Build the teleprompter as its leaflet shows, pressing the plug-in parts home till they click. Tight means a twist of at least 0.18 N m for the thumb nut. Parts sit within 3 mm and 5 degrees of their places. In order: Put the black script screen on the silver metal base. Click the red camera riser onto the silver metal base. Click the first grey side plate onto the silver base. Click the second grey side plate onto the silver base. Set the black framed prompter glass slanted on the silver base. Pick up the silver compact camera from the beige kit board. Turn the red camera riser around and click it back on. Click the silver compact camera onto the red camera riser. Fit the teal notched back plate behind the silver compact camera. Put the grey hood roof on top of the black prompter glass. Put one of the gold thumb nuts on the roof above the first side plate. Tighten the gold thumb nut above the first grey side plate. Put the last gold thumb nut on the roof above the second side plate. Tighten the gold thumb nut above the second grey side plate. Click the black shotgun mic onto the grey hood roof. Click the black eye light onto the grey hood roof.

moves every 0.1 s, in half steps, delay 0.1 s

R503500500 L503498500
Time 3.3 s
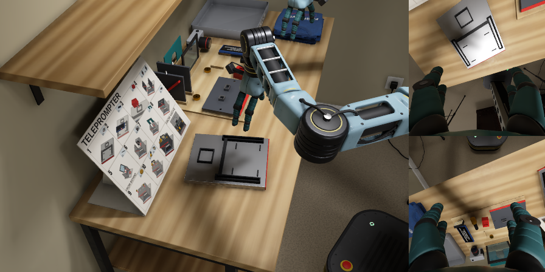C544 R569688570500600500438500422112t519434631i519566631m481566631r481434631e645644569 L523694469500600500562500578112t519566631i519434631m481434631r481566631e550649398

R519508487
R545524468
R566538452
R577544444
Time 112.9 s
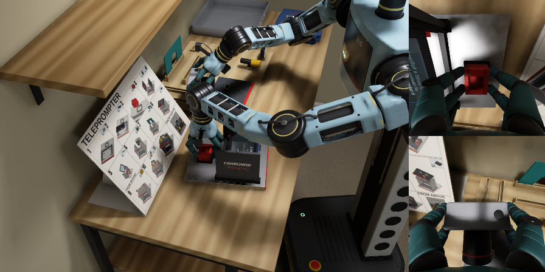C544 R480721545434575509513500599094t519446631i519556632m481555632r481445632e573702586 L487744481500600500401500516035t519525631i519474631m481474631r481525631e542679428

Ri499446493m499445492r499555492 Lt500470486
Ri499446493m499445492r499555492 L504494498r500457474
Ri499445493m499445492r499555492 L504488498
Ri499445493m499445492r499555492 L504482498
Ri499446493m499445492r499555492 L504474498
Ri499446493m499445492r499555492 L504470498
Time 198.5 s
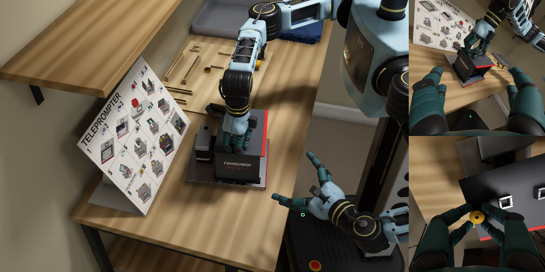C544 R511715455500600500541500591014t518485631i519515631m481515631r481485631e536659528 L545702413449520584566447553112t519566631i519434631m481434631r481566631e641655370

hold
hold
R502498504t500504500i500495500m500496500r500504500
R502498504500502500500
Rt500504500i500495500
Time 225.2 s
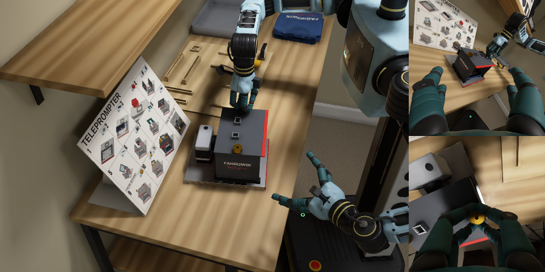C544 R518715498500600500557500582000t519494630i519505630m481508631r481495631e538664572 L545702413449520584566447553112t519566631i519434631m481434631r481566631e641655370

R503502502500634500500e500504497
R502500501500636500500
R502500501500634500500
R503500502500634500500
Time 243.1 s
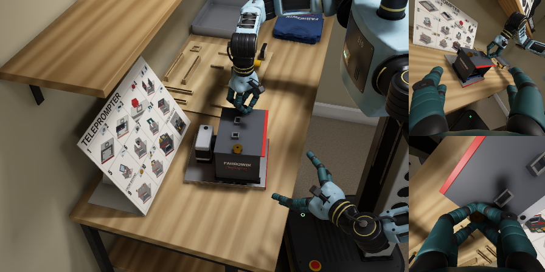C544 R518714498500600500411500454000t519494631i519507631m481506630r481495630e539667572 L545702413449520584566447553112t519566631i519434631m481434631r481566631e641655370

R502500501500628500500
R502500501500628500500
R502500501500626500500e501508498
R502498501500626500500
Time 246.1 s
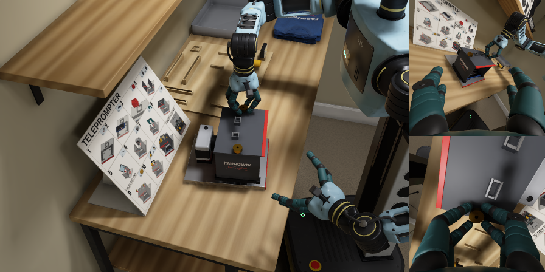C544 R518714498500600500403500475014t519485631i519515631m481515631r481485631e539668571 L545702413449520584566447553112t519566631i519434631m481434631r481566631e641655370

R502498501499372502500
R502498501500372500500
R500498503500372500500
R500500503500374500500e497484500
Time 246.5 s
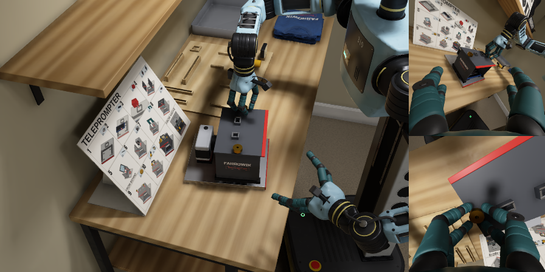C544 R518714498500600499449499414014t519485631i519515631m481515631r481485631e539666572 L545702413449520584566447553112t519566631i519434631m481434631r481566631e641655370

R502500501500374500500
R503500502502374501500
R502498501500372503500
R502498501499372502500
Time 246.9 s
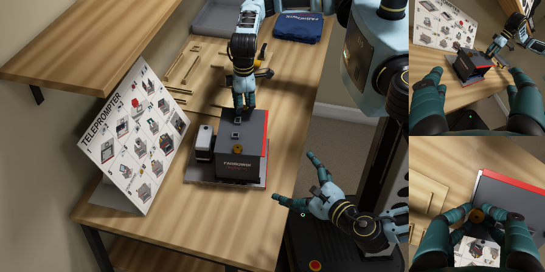C544 R518715498500600499515499401014t519485631i519515631m481515631r481485631e538664572 L545702413449520584566447553112t519566631i519434631m481434631r481566631e641655370

R502498501500372500500
R502500504500374500500
R502500504502372501500e499490502
R502500504500372503500
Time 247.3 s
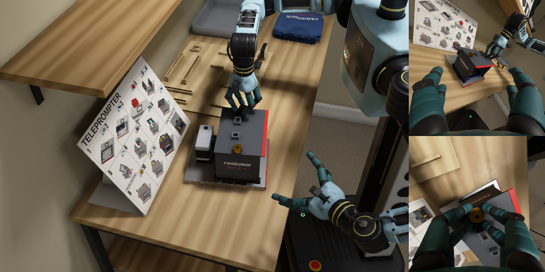C544 R518714498500600499586500449014t519485631i519515631m481515631r481485631e538663572 L545702413449520584566447553112t519566631i519434631m481434631r481566631e641655370

R502498501499372502500
R502498501500374500500
R502498501500374500500e499488502
R503500502502374501500
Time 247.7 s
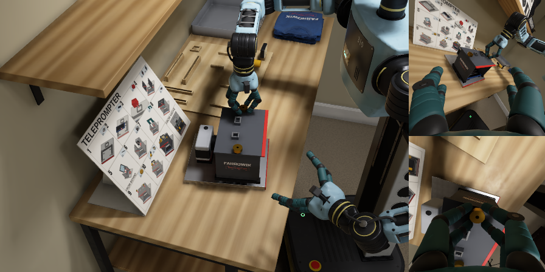C544 R518714498500600499597500524014t519485631i519515631m481515631r481485631e538662573 L545702413449520584566447553112t519566631i519434631m481434631r481566631e641655370

R502500501499372502500
R503500502499380502500
R500498503499416502500
R502498504500458500500
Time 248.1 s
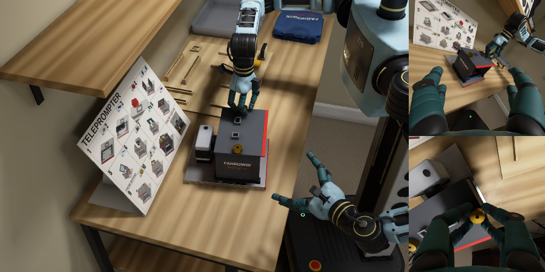C544 R518715498500600499552501585014t519485631i519515631m481515631r481485631e538660572 L545702413449520584566447553112t519566631i519434631m481434631r481566631e641655370

hold
R502500501500498500500
hold
Rt500506500i500496500m500495500r500505500
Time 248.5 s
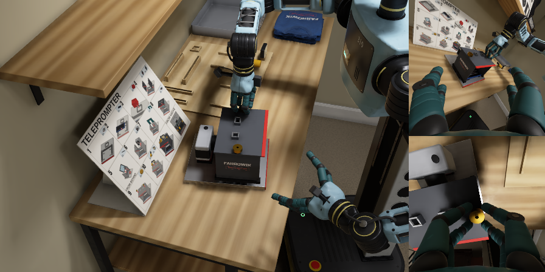C544 R518714498500600499536501593014t519485631i519515631m481515631r481485631e538660573 L545702413449520584566447553112t519566631i519434631m481434631r481566631e641655370

hold
Rt500506500i500496500r500505500
R503500502500502500500t500506500i500496500m500495500r500505500
R503500502502504501500i500496500m500495500r500505500
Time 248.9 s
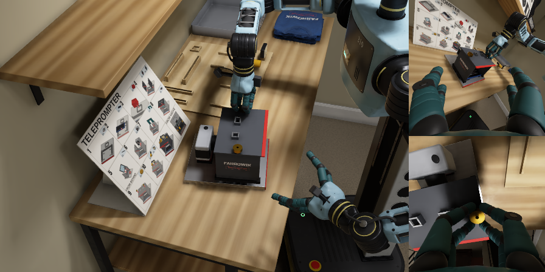C544 R518715498500600499536501593004t519491631i519512631m481512631r481489631e538660572 L545702413449520584566447553112t519566631i519434631m481434631r481566631e641655370

R503500502502506501500i500496501m500500499r500505500
R502498501500514500500i500495500m500501499r500500499
R502500501500548500500t499504498i500497498m500495498r500505498
R503500502500588500500t499505498i500495497m500492498r500507497e500500503
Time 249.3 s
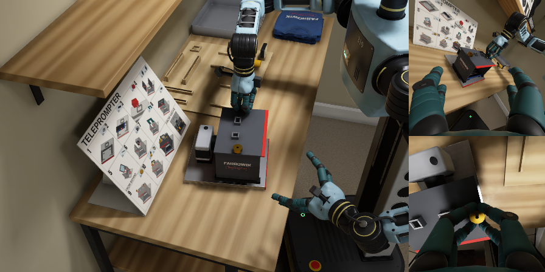C544 R518715498500600500540500592000t519494632i519509632m481511631r481492632e538660572 L545702413449520584566447553112t519566631i519434631m481434631r481566631e641655370

R503500502500614500500i500497498r500506498
R502498501500624500500t500505498i500496498
R502498501500626500500i500495498m500494498r500505498
R503498502499626502500t500505498
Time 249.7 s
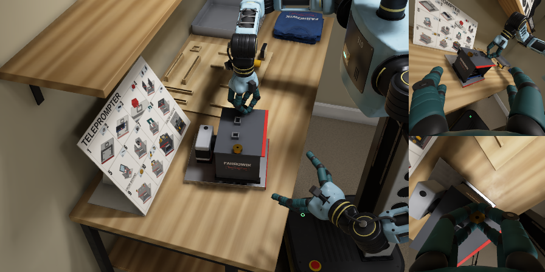C544 R518715498500600500590500544000t519496631i519508630m481507631r481494631e538661572 L545702413449520584566447553112t519566631i519434631m481434631r481566631e641655370

R503498502499628502500e500504497
R502498501500628500500
R502498501498628499500i500496498r500506497
R502498501498626499500
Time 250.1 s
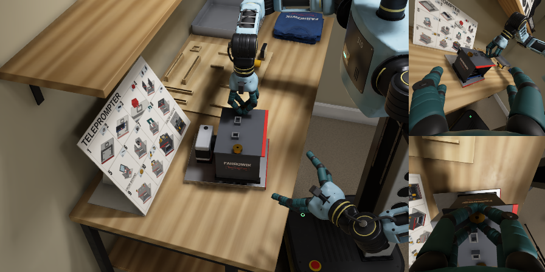C544 R518715498499600500595501468000t519497631i519507630m481507631r481494631e538662572 L545702413449520584566447553112t519566631i519434631m481434631r481566631e641655370

R502498501500626500500
R502498501500626500500e500502497
R502498501500628500500
R502498501499628502500
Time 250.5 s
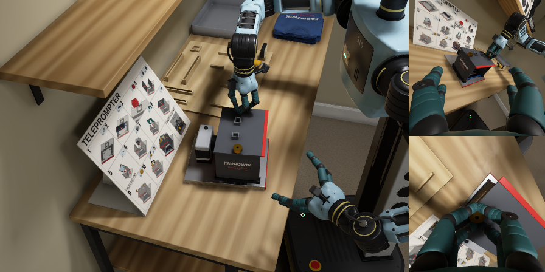C544 R518715498500600500546500411000t519497631i519506630m481507631r481494630e538664572 L545702413449520584566447553112t519566631i519434631m481434631r481566631e641655370

R502498501500628500500
R502498501500626500500
R502498501498626499500
R502498501499628502500
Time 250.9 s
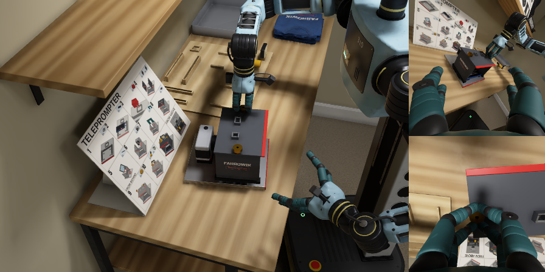C544 R518715498500600500479500402000t519497631i519506630m481507631r481494630e538665572 L545702413449520584566447553112t519566631i519434631m481434631r481566631e641655370

R502498501499628502500e502506501
R502498501499628502500
R502498501498626499500
R502498501498626499500
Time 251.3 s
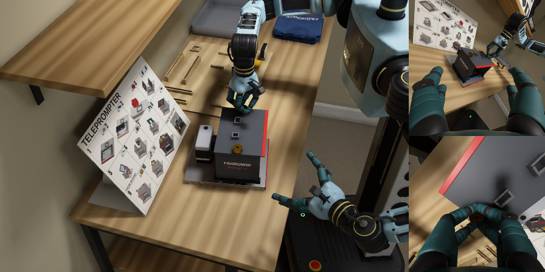C544 R518715498499600500416499446000t519497631i519506630m481507631r481494630e539667572 L545702413449520584566447553112t519566631i519434631m481434631r481566631e641655370

R502498501500626500500
R502498501499628502500
R502500501499628502500e503510500
R502498501500628500500
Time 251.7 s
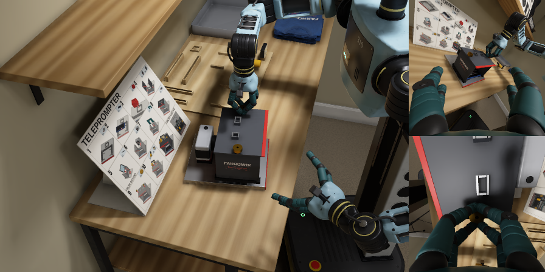C544 R518715498500600500405500530000t519497631i519506630m481507631r481494630e539670571 L545702413449520584566447553112t519566631i519434631m481434631r481566631e641655370

R502498501500626500500
R502498501500626500500
R502498501500626500500
R502498501500620500500e502512497
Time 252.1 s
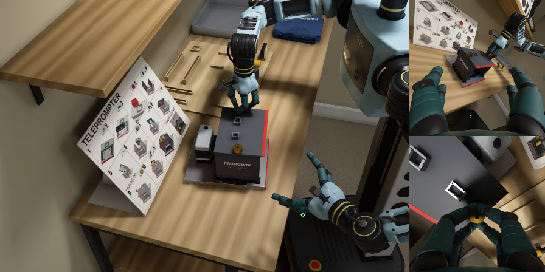C544 R518715498500600500453500588000t519497631i519506630m481507631r481494630e540672571 L545702413449520584566447553112t519566631i519434631m481434631r481566631e641655370

R502498501500584500500
R503498502499544502500
hold
Ri500498499m500495498r500505498
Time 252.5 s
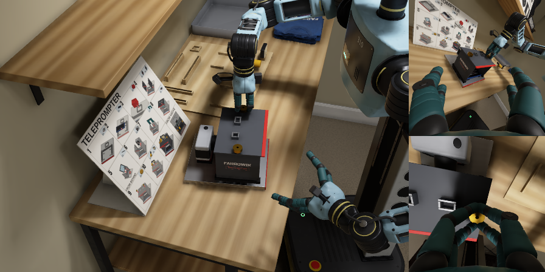C544 R518715498500600499498501600000t519497631i519506630m481507631r481494630e540674570 L545702413449520584566447553112t519566631i519434631m481434631r481566631e641655370

Rt499502499r500504499
Rm500496498
R502498501500498500500t499499500i500501500m500499499r500501499
Rt500492500i500505501m500504500r500495500
R502498501500496500500t500489500i500508501m500507500r500491500
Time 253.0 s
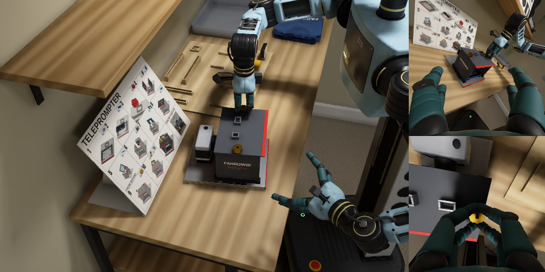C544 R518715498499600499498501600000t519497631i519506630m481508631r481494631e540674570 L545702413449520584566447553112t519566631i519434631m481434631r481566631e641655370

R502498501500488500500t500489500i500508501m500507500r500491500
R502500504502452501500i500507501m500506500
R502500504502414501500i500503500m500503500r500497500
R500500503500386500500i500501500
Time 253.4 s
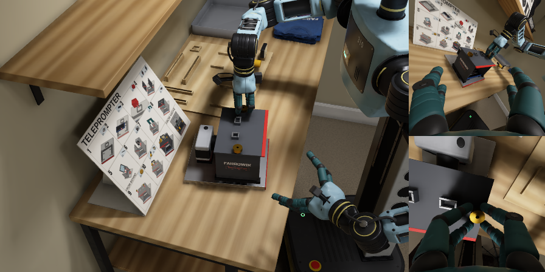C544 R518715498499600500488500599013t519485631i519514631m481514631r481486631e540674570 L545702413449520584566447553112t519566631i519434631m481434631r481566631e641655370

R502498501500376500500e496484502
R502500501500374500500
R503498502500372500500t500501500
R502498504500372500500
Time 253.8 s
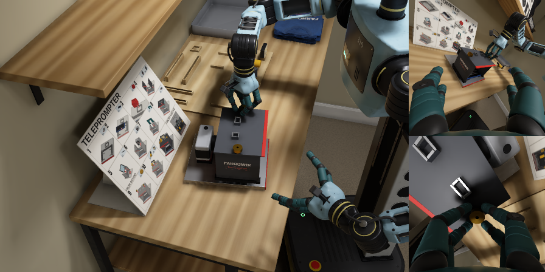C544 R518715498499600500425500566015t519484631i519515631m481516631r481485631e540671571 L545702413449520584566447553112t519566631i519434631m481434631r481566631e641655370

R500500503500372500500e496482502
R502500501500374500500
R502498501500374500500
R502498501500374500500
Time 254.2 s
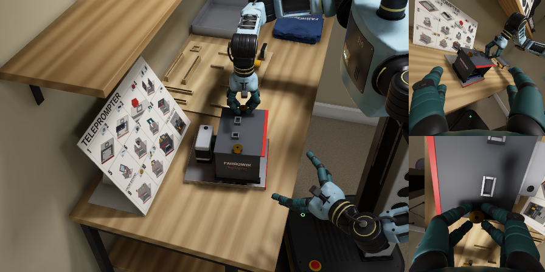C544 R518715498499600500400499494014t519485631i519515631m481516631r481485631e539669571 L545702413449520584566447553112t519566631i519434631m481434631r481566631e641655370

R502498501500372500500
R503500502500372500500
R503500502500372500500e497484500
R500500503500374500500
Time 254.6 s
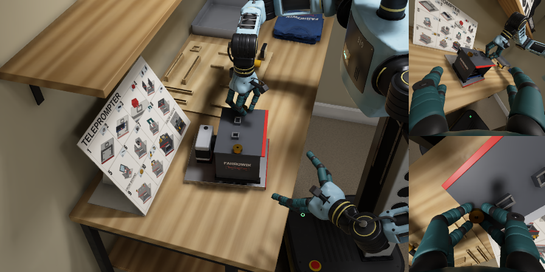C544 R518715498499600500433499425014t519485631i519515631m481516631r481485631e539667572 L545702413449520584566447553112t519566631i519434631m481434631r481566631e641655370

R500498503500374500500
R500498503502374501500
R502498501502372501500
R502498501500372500500
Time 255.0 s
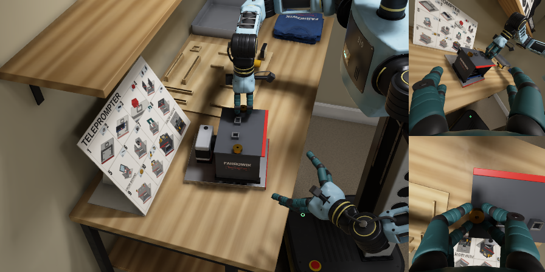C544 R518715498500600499495499400014t519485631i519515631m481516631r481485631e539665572 L545702413449520584566447553112t519566631i519434631m481434631r481566631e641655370

R503500502500372500500e499490502
R503500502500372500500
R503500502502372501500
R502498501502374501500
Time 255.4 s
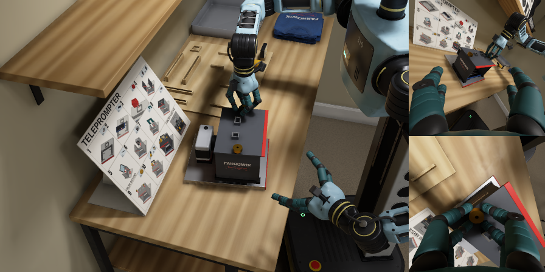C544 R518715498500600500567500426014t519485631i519515631m481516631r481485631e538663572 L545702413449520584566447553112t519566631i519434631m481434631r481566631e641655370

R502498501500374500500
R500498503500374500500e499488502
R500500503500372500500
R503500502500372500500
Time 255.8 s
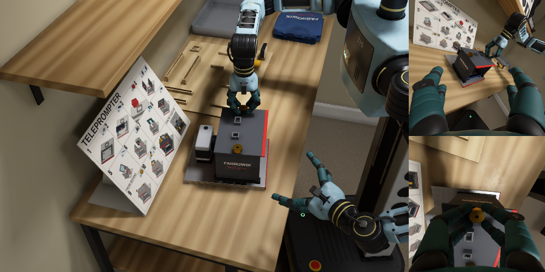C544 R518715498500600500600500495014t519485631i519515631m481516631r481485631e538662572 L545702413449520584566447553112t519566631i519434631m481434631r481566631e641655370

R502498501500372500500
R502498501499374502500
R500498503499380502500e498490499
R502500504500416500500
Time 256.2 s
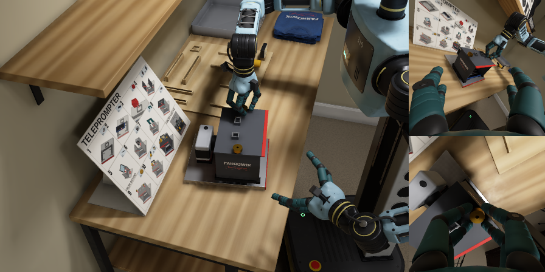C544 R518715498500600500567500574014t519485631i519515631m481516631r481485631e538661572 L545702413449520584566447553112t519566631i519434631m481434631r481566631e641655370

hold
hold
R502498501499498502500
hold
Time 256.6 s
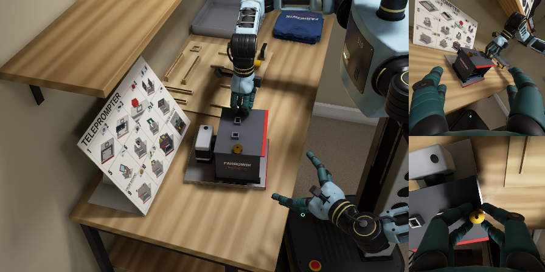C544 R518715498500600500536500593014t519485631i519515631m481516631r481485631e538660572 L545702413449520584566447553112t519566631i519434631m481434631r481566631e641655370

hold
Rt500504500i500496500m500496500r500504500
R503500502500502500500
Rt500504500i500495500m500496500r500504500
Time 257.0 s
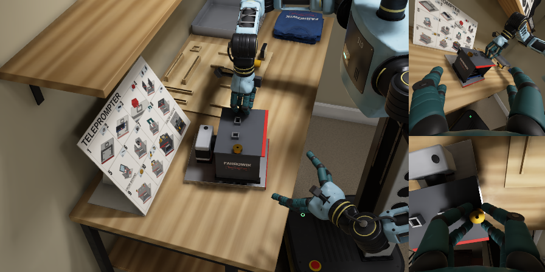C544 R518715498499600500536501593012t519486631i519515631m481515631r481485631e538660572 L545702413449520584566447553112t519566631i519434631m481434631r481566631e641655370

R503498502500502500500t500504500i500495500m500496500r500504500
R502498501500504500500t500504500i500495500m500496500r500504500
R502498501500514500500t500504500i500495500m500496500r500504500
R502500501500550500500t500499500i500501500m500496500r500502500
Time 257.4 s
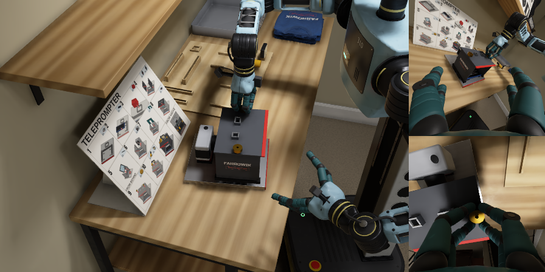C544 R518715498499600500537500593004t519490631i519510631m481511631r481489631e538660572 L545702413449520584566447553112t519566631i519434631m481434631r481566631e641655370

R502500501500588500500t500502499i500496498m500497499r500503499
R502500501500614500500t500504498i500493497m500494497r500506497
R502498501500624500500e500502497
R503498502500626500500t500504499m500495498
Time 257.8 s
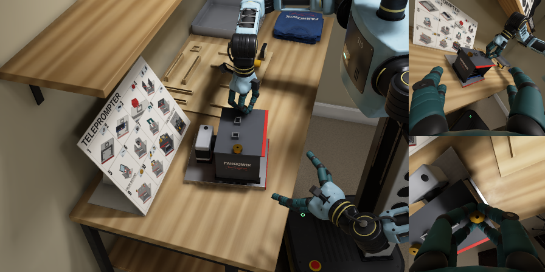C544 R518715498500600500566500575000t519492631i519508631m481508631r481492631e538661572 L545702413449520584566447553112t519566631i519434631m481434631r481566631e641655370

R503498502500626500500
R503498502500626500500
R502498501500628500500i500495498
R502498501500628500500r500504499e500504500
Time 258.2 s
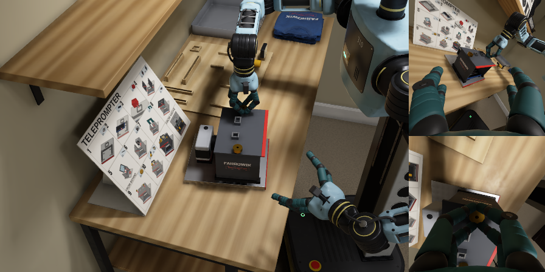C544 R518715498500600500600500498000t519493631i519506630m481507630r481494630e538662572 L545702413449520584566447553112t519566631i519434631m481434631r481566631e641655370

R502500501500628500500m500495498
R502498501500626500500
R502498501500626500500
R502498501499626502500
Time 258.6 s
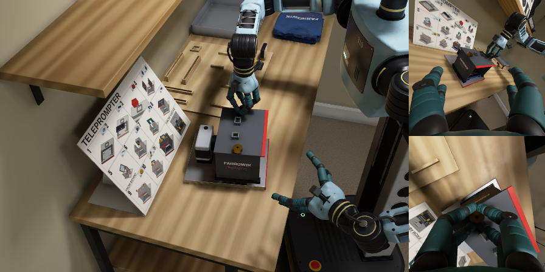C544 R518715498500600500576500435000t519493631i519506630m481507630r481494630e538663572 L545702413449520584566447553112t519566631i519434631m481434631r481566631e641655370

R502498501499628502500
R503500502499628502500e502506501
R502500501498628499500
R502498501498626499500
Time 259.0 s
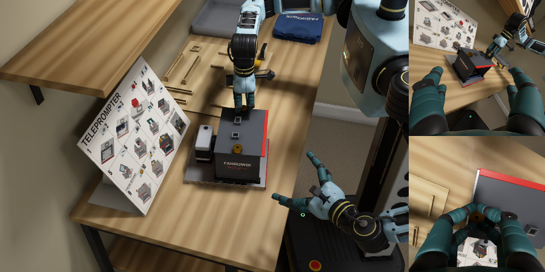C544 R518715498499600500508500400000t519493631i519506630m481507630r481494630e538665572 L545702413449520584566447553112t519566631i519434631m481434631r481566631e641655370

R502498501500626500500
R502500501500626500500
R502500501500628500500e501508498
R503498502499628502500
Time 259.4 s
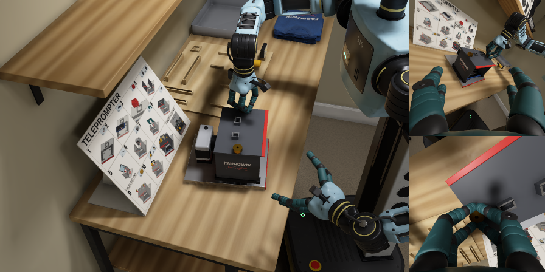C544 R518715498500600500429500430000t519493631i519506630m481507630r481494630e539667571 L545702413449520584566447553112t519566631i519434631m481434631r481566631e641655370

R503498502500628500500r500504498
R503500502500628500500i500495498
R502500501500628500500
R502498501499626502500i500496498e501508498
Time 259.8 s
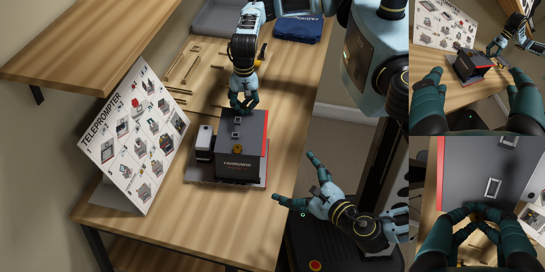C544 R518715498500600500400500491000t519493631i519505630m481508631r481495630e539669571 L545702413449520584566447553112t519566631i519434631m481434631r481566631e641655370

R502498501499626502500
R502498501500628500500t499505498
R502498501500628500500
R503498500500628500500
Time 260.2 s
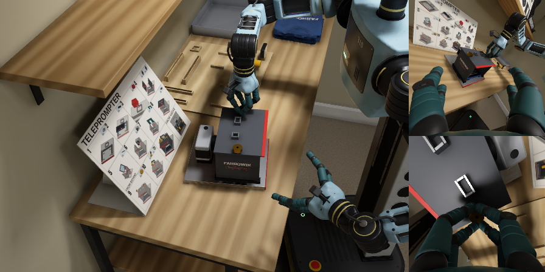C544 R518715499500600500429500571000t519492631i519505630m481509631r481498629e540671571 L545702413449520584566447553112t519566631i519434631m481434631r481566631e641655370

R502498501500622500500e502510497
R502498501500586500500i500501500m500495498r500497501
Rt500505498i500501501m500493497r500496502
Rr500496502
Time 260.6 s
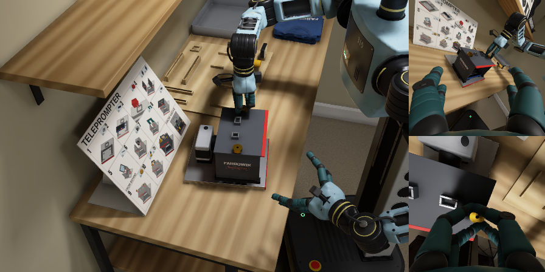C544 R518715498500600500486500599000t518491631i519500628m481510631r481501626e540673571 L545702413449520584566447553112t519566631i519434631m481434631r481566631e641655370

Ri500502501
hold
Rr500495503
Rt500502499i500509503m500496498r500489505
Rt500490499i500521504m500508499r500477505
R502500504499498502500t500483499i500529504m500516499r500470506
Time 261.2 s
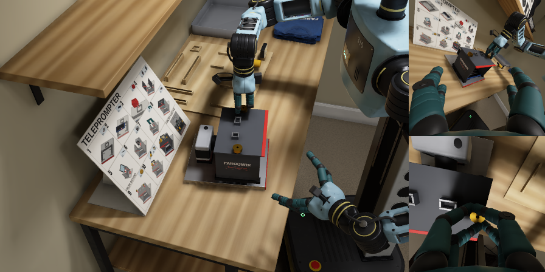C544 R518715498500600500497500600000t518488632i519499627m481513632r481502626e540673570 L545702413449520584566447553112t519566631i519434631m481434631r481566631e641655370

R502500504499494502500t500484499i500532504m500515499r500467506
R502498504500480500500i500534505r500466505
R502488501500464500500i500514501r500487501
R502480501500452500500i500503500r500497500
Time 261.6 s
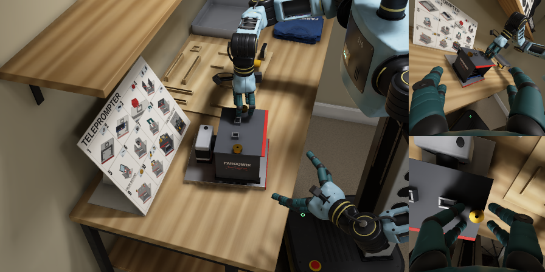C544 R518714498500600500490500599042t518472631i519531631m481528631r481470631e540673571 L545702413449520584566447553112t519566631i519434631m481434631r481566631e641655370

R502480501500446500500i500497500r500503500
R502478501500444500500
R502478504500444500500
R502478504500438500500
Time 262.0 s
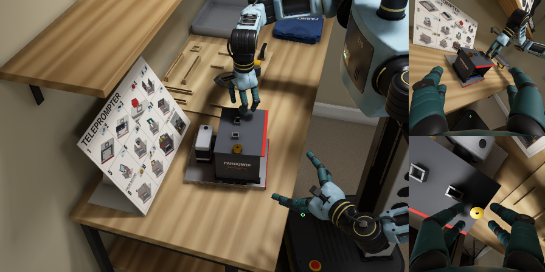C544 R518711498500600500458500591043t518471631i519530631m481529631r481470631e539671570 L545702413449520584566447553112t519566631i519434631m481434631r481566631e641655370

R503476507500434500500
R502478511500438500500e499480509
R501484516500448500500e500472517
R501490523500462500500e502470521
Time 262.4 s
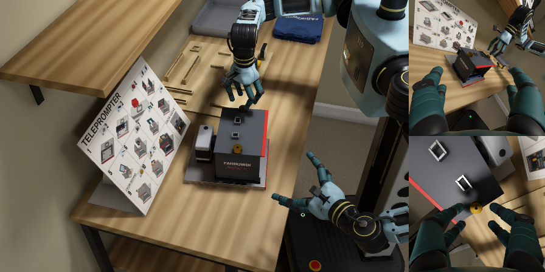C544 R518707499500600500427500568042t518471631i519529631m481529631r481471631e539668571 L545702413449520584566447553112t519566631i519434631m481434631r481566631e641655370

R502496528500472500500e507480527
R502504536500476500500e513488534
R504512547500474500500
R505520562500468500500
